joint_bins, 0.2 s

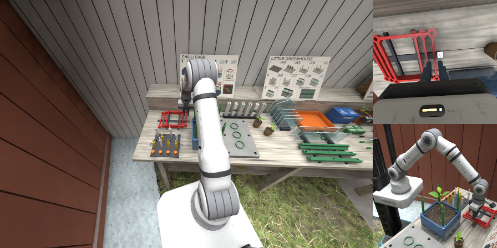R joints 8 44 89 0 47 12, 654 -85 84, -1 0 -100, -35 -94 0, 17. Torso joints 465. Base. Head -18 48. Camera -1 126 735, 64 -21 -74, -31 -95 0

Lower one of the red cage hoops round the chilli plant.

128 133 128 128 123 126 39 128 128 128 128 128 128
